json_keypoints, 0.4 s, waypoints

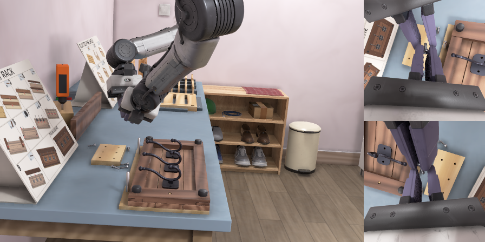R 42 13 143, -20 42 -89, 90 43 0, 14. L 29 51 145, 35 -75 -57, -92 -16 -36, 8. Base. Camera -96 1296 462, -1 -97 -25, -100 0 6
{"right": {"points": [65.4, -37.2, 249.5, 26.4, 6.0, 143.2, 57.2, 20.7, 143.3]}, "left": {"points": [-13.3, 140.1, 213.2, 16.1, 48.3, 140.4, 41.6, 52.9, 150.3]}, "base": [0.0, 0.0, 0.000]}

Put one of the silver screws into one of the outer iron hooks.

{"right": {"points": [82.2, -85.2, 288.9, 42.2, -46.2, 181.2, 74.2, -28.6, 181.9]}, "left": {"points": [-45.8, 196.0, 233.6, -25.2, 131.1, 134.3, -5.7, 132.5, 139.5]}, "base": [0.0, -0.2, 0.000]}
